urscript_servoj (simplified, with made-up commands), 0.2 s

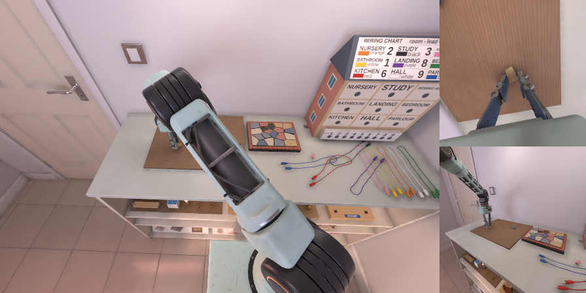R joints -45 62 -17 66 19 55 114, 547 365 36, 1 0 -100, -100 -3 -1, 26. Torso joints 437. Base. Camera -4 137 707, 62 2 -78, 3 -100 0
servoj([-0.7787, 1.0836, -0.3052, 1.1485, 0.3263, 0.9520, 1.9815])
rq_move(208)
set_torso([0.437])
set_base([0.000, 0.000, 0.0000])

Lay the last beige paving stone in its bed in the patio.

servoj([-0.7788, 1.0630, -0.3078, 1.1613, 0.3235, 0.9593, 1.9784])
rq_move(216)
